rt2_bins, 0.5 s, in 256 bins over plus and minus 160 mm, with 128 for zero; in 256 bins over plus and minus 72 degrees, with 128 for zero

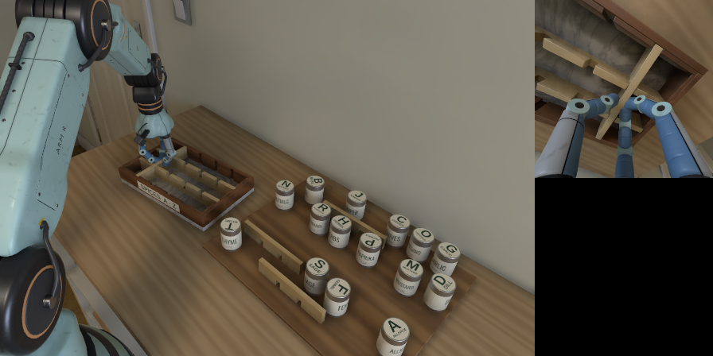R 426 414 48, 1 -2 -100, -15 99 -2, 5, tips 0 -16 146, 6 5 144, -5 5 145. Base. Camera 26 -410 678, 54 57 -62, 73 -69 1

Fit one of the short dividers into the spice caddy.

0 128 128 128 128 128 128 205 128 122 129 140 133 131 115 133 130 128 128 128
